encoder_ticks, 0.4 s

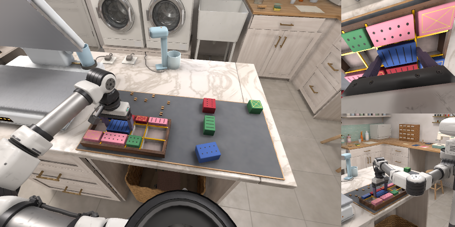R joints -94 88 86 114 91 95 -19, 602 275 934, 0 0 -100, 0 100 0, 91. Torso joints 662. Base. Head 9 49. Camera 248 12 1450, 65 10 -75, 15 -99 0
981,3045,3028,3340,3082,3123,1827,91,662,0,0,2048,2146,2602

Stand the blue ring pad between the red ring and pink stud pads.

980,3043,3030,3340,3085,3121,1828,106,661,0,0,2048,2146,2602
